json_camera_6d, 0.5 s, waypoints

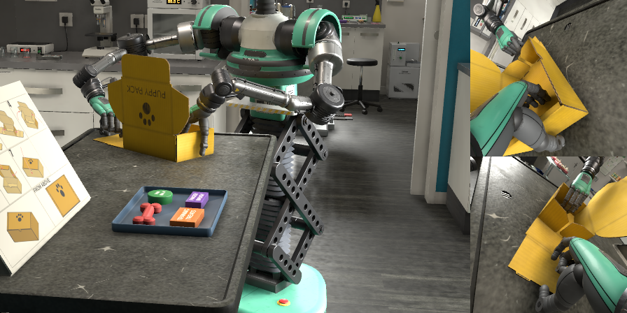R -375 -56 2165, 6 99 15, 74 6 -67, 32, tips 16 14 107, 16 78 108, 7 44 74, -10 40 66, -22 39 60. L -124 -21 1966, -10 99 11, 75 15 -65, 69, tips 15 -4 124, 21 -88 126, 4 -89 125, -13 -90 121, -28 -92 108. Base. Camera 484, 2 -97 -25
{"right": {"position": [-0.375, -0.056, 2.165], "rotation": [0.666, -0.151, 0.731, 0.744, 0.059, -0.666], "gripper": 0.032, "thumb": [0.016, 0.014, 0.107], "index": [0.016, 0.078, 0.108], "middle": [0.007, 0.044, 0.074], "ring": [-0.010, 0.040, 0.066], "little": [-0.022, 0.039, 0.060]}, "left": {"position": [-0.124, -0.021, 1.966], "rotation": [0.655, -0.015, 0.755, 0.749, 0.148, -0.646], "gripper": 0.069, "thumb": [0.015, -0.004, 0.124], "index": [0.021, -0.088, 0.126], "middle": [0.004, -0.089, 0.125], "ring": [-0.013, -0.090, 0.121], "little": [-0.028, -0.092, 0.108]}, "base": [0.000, 0.000, 0.000]}

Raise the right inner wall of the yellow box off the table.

{"right": {"position": [-0.367, -0.069, 2.155], "rotation": [0.663, -0.163, 0.730, 0.738, -0.017, -0.674], "gripper": 0.017, "thumb": [0.016, 0.019, 0.106], "index": [0.016, 0.078, 0.108], "middle": [0.007, 0.044, 0.074], "ring": [-0.010, 0.040, 0.066], "little": [-0.021, 0.039, 0.060]}, "left": {"position": [-0.125, -0.007, 1.968], "rotation": [0.652, -0.026, 0.758, 0.755, 0.113, -0.645], "gripper": 0.074, "thumb": [0.015, -0.004, 0.124], "index": [0.022, -0.099, 0.125], "middle": [0.004, -0.090, 0.125], "ring": [-0.013, -0.090, 0.121], "little": [-0.027, -0.091, 0.109]}, "base": [0.000, 0.000, 0.001]}
